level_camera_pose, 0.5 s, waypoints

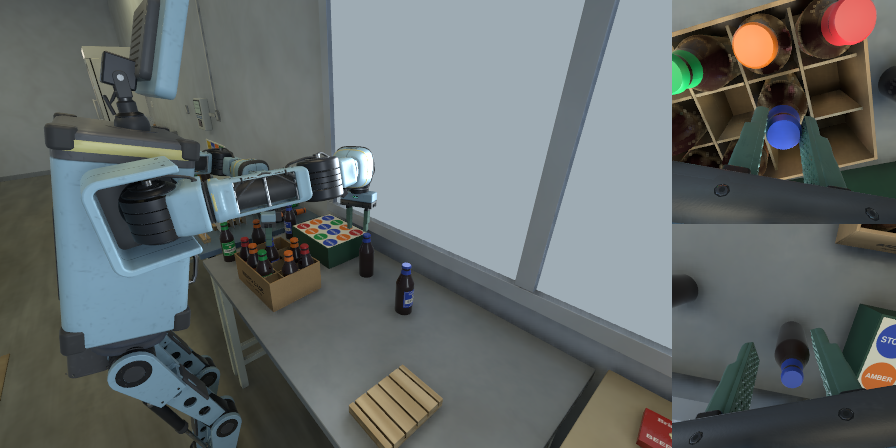R 59 456 960, -4 99 -10, -88 1 47, 47. L -255 518 995, -9 100 -3, -22 1 98, 29. Base. Camera 1444, -1 42 91, 100 3 0
R515614490496599490412501547047 L436629499491600497478501598029 B500500500

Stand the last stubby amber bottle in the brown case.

L436631499491600497478501597047
